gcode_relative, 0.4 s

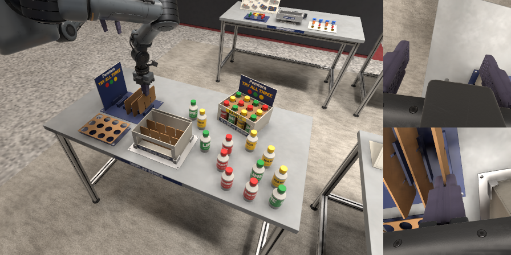R 404 -98 131, 0 0 -100, 28 -96 0, 2. L 576 393 285, 7 0 -100, 32 -95 2, 94. Base. Camera -197 -935 826, 55 48 -68, 66 -75 1

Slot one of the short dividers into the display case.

T1 G91 G1 X-21.4 Y-45.3 Z72.1 A0.0 B0.0 C0.0 S0.3
